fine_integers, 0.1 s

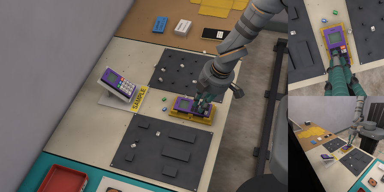R 406 -49 843, 26 -1 -96, 45 -88 13, 19. Camera 265 735 1830, 27 -59 -76, -94 -34 -7
40597,-4921,84323,29517,7262,3910,1889

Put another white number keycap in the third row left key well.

40824,-4175,84023,29425,7778,4068,1549
